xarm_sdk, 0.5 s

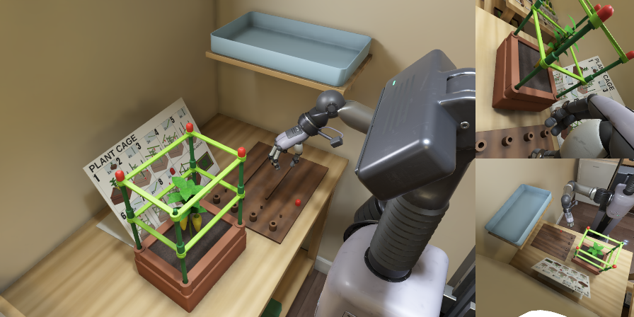R 351 -303 1015, 1 1 -100, 77 64 1, 28, tips 13 19 105, 20 60 105, 5 59 106, -8 34 56. Base. Camera 87 392 1657, 39 -65 -65, -85 -52 1
arm.set_servo_cartesian([350.9, -303.4, 1015.2, 179.2, 0.3, 129.6])
arm.set_gripper_position(295)
arm.move_thumb(12.9, 19.1, 104.6)
arm.move_index(19.7, 59.9, 105.2)
arm.move_middle(4.9, 59.4, 105.8)
arm.move_ring(-8.4, 34.1, 55.6)
base.move(0.0, 0.0, 0.0)

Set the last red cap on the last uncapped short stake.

arm.set_servo_cartesian([334.0, -370.1, 895.7, 179.7, 0.0, 124.6])
arm.set_gripper_position(294)
arm.move_thumb(12.9, 19.0, 104.6)
arm.move_index(19.7, 60.0, 105.2)
arm.move_middle(4.9, 59.5, 105.7)
arm.move_ring(-8.5, 34.1, 55.7)
